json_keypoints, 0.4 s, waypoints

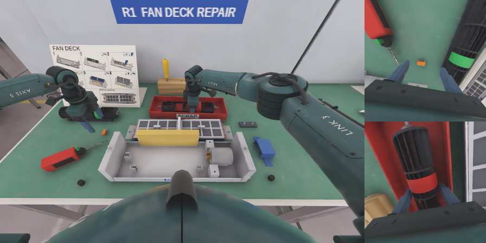R 639 -52 29, 22 -2 -98, -98 4 -22, 68. L 503 366 70, 3 -2 -100, 100 0 3, 78. Base. Head 0 47. Camera 109 0 495, 68 0 -73, 0 -100 0
{"right": {"points": [613.1, -49.9, 146.4, 682.0, -53.9, 38.9, 596.6, -50.7, 19.7]}, "left": {"points": [499.4, 368.1, 189.9, 551.8, 366.0, 71.4, 454.2, 365.7, 68.5]}, "base": [0.0, 0.0, 0.000], "head": [-0.002, 0.821]}

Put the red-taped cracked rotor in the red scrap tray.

{"right": {"points": [609.6, -49.3, 157.6, 678.6, -53.3, 50.1, 592.8, -50.1, 30.9]}, "left": {"points": [558.2, 461.4, 215.2, 623.2, 460.6, 103.1, 526.0, 459.7, 89.7]}, "base": [0.0, -0.1, 0.000], "head": [0.001, 0.820]}
